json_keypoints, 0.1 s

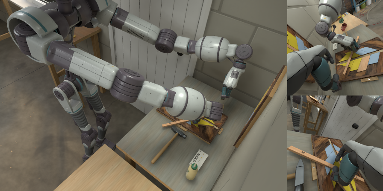R 727 102 911, -4 6 -100, -61 79 7, 9, tips 24 38 133, 26 79 135, 8 54 93. L 845 246 1035, 0 0 -100, -6 100 0, 28, tips 24 -25 133, 25 -92 135, 9 -54 93. Base. Camera 804 -719 1897, -30 62 -73, 89 46 3
{"right": {"points": [731.6, 95.4, 1030.6, 735.3, 90.8, 909.9, 717.8, 113.6, 912.0], "thumb": [24.0, 37.5, 133.0], "index": [26.0, 79.3, 135.1], "middle": [8.4, 54.1, 92.7]}, "left": {"points": [844.8, 245.4, 1154.9, 843.6, 269.5, 1034.9, 846.2, 221.7, 1034.9], "thumb": [24.4, -24.7, 133.3], "index": [25.1, -91.5, 134.9], "middle": [8.6, -54.3, 92.5]}, "base": [0.0, 0.0, 0.000]}

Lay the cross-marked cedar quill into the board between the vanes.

{"right": {"points": [730.1, 95.2, 1019.1, 733.8, 90.7, 898.4, 716.3, 113.2, 900.4], "thumb": [24.4, 38.3, 132.6], "index": [26.3, 79.4, 135.6], "middle": [8.4, 53.9, 92.0]}, "left": {"points": [845.3, 245.5, 1154.4, 844.0, 269.7, 1034.4, 846.6, 221.6, 1034.3], "thumb": [24.4, -24.4, 133.3], "index": [25.1, -91.7, 135.0], "middle": [8.6, -54.3, 92.7]}, "base": [-0.1, 0.1, 0.000]}
